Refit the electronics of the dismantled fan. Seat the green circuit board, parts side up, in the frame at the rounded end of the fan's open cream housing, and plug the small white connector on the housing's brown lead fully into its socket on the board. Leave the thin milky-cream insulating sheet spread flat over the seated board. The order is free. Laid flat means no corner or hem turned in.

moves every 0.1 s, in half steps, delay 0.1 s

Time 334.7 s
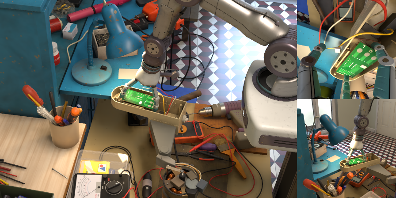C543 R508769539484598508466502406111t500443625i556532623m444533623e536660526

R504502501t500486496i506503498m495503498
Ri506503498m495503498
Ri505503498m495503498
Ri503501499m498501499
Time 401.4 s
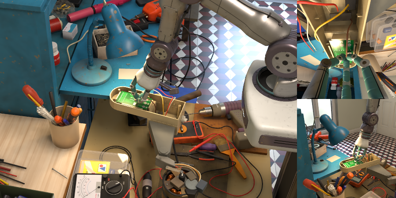C543 R506763530469594513424484437001t500491623i506504624m494503623e536653519

R518504502513504531500
R516504503513502531500
R513506502512502530500
R505508502511500524500
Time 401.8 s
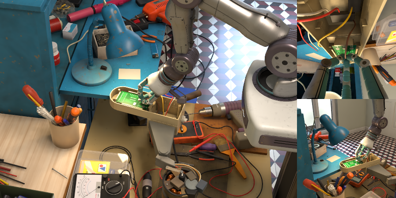C543 R510763530449583521428473436001t500491623i506504624m494503623e534659521

R501508502509500518500
R501506502504500511500t500500499i500500499m499500500
R503504501t500497500i503502500m496502501
R503504501t500494500i506503500m493504501
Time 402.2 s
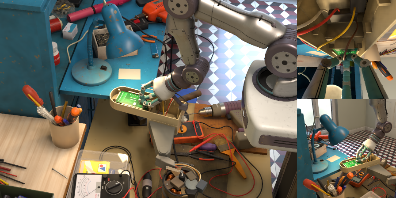C543 R510765531439575526432467435002t500491623i506504623m494503623e531667522

R503504501i506503500
Rm496502500
hold
hold
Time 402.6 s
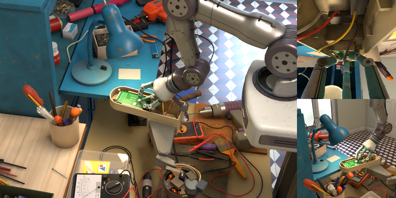C543 R510765531438574526432467435014t500486623i512507623m488507624e531668522

hold
Rt500501500i499500500m501500500
R501500502t500504498i495497497m505497497
Rt500505500i496498500m504497500
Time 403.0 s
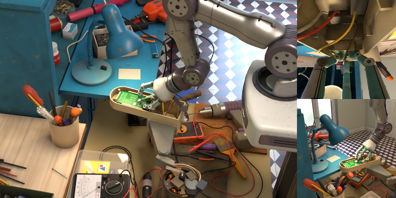C543 R510765531438574526432467435015t500485623i513507623m488507623e531668522

R501500502500500500500i497498500
Rt500503501i498499501m502499501
Rt500505500i497498500m504498500
Rt500505500i496498500m505497500
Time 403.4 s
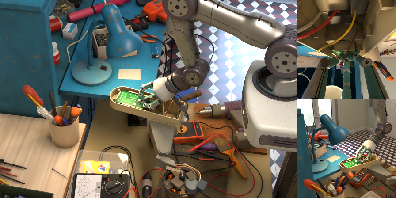C543 R510765531438574526432467435006t500490623i509505623m492505623e531668522

Rt500505500i496498500
Rt500506500i496498500m505497500
Rt500507499i495497499m507496501
Rt500503498i494496499m508495501
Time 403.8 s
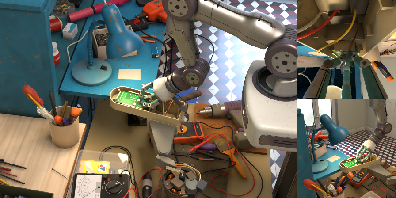C543 R510765531438574526432467435000t500494625i507504624m494503625e531668522

Ri492495501m506497499
Rt500506497i491495500m506496496
Rt500512495i490494492m513493492
Rt500517492i485491486m517490488
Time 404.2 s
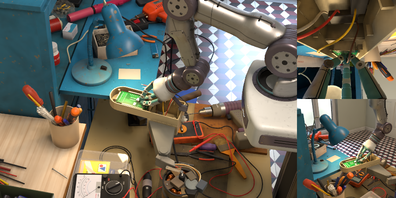C543 R510765531438574526432467435000t500492625i505503628m496502627e531668522

Rt500515492i486492487m515491490
Rt500511495i488493491m513492493
Rt500512494
Ri487493491m514492492
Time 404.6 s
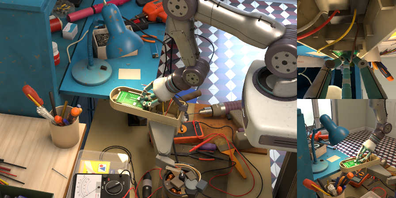C543 R510765531438574526432467435000t500495625i506504626m497502627e531668522

Rm515492491
hold
Ri486492491m515491491
Rt500513493i486492490
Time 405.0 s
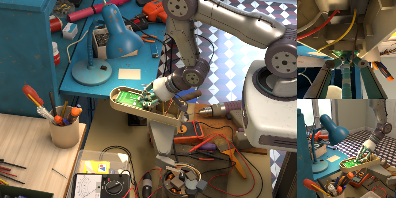C543 R510765531438574526432467435000t500495625i506504626m497502627e531668522

R500496500499500496500m516491490
R496488501493500486500i485492490
R490484501489498476500t500514493m517490490
R485484501488498472500
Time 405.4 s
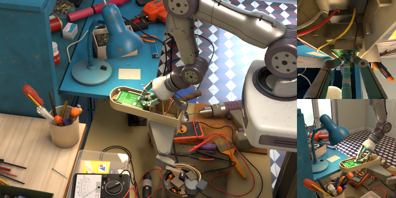C543 R510765531442577525431469435000t500495625i506503625m497502627e532665522

R485488499487498469500i485491489m517490489
R484490497487498469500t500515492
R484492497487496469500i484491489
R486494496487496469500m518490488
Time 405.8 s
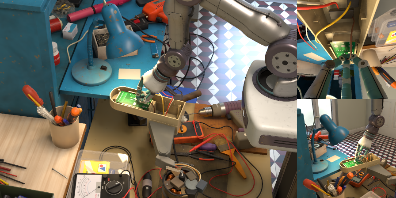C543 R507763530459590517426478436000t500495625i506503625m497502627e535655519

R486496496486498467500
R487498498486498467500i484490488
R491500499488498472500t500516491m519489487
Ri483490488
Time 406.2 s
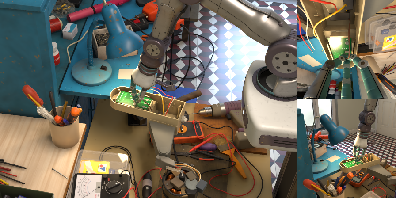C543 R504762530481598507423490436000t500495625i506503625m497502627e535654518

R502500499498500494500
Ri482490487
Rt500517491m520489486
hold
